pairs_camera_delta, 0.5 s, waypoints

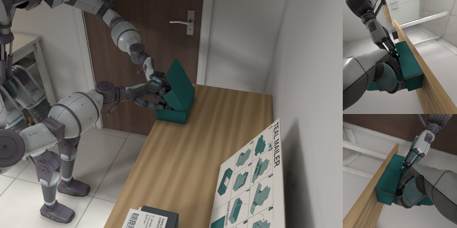R -43 -50 1241, 91 41 -2, 30 -63 71, 27, tips 23 32 153, 29 80 154, 6 80 154. L -2 -152 1379, 92 39 1, 21 -52 83, 23, tips 21 -37 153, 30 -80 154, 6 -80 155. Base. Camera 1593, 2 -80 -60

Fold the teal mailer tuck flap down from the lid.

R: position x=-52 y=-36 z=-5 rotation rx=+6.0 ry=+2.9 rz=+3.9 grip=+3 thumb thumb_x=-1 thumb_y=+0 thumb_z=+0 index index_x=+0 index_y=+3 index_z=+0 middle middle_x=+0 middle_y=+3 middle_z=+0 | L: position x=-45 y=-30 z=+8 rotation rx=-4.1 ry=-5.7 rz=+3.7 grip=+27 thumb thumb_x=+0 thumb_y=+15 thumb_z=+0 index index_x=+0 index_y=-14 index_z=+0 middle middle_x=-1 middle_y=-15 middle_z=+0 | base forward=+0 left=+0 turn_left=+0.0
